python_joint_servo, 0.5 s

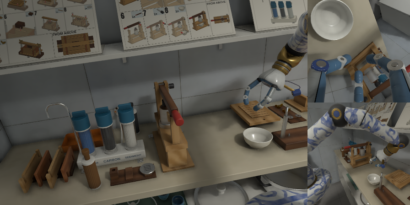R joints 27 48 -6 72 35 89 -148, 539 -128 176, -6 64 -76, -25 73 64, 34, tips 0 -25 147, 22 13 147, -22 12 147. Torso joints 535. Camera -132 354 585, 89 -14 -43, -20 -97 -11
arm.servo_j([0.467, 0.837, -0.109, 1.249, 0.619, 1.555, -2.579])
arm.gripper.move(0.034)
arm.move_thumb(0.000, -0.025, 0.147)
arm.move_index(0.022, 0.013, 0.147)
arm.move_middle(-0.022, 0.012, 0.147)
torso.move(0.535)

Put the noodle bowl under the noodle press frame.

arm.servo_j([0.381, 0.982, -0.191, 1.092, 0.410, 1.477, -2.724])
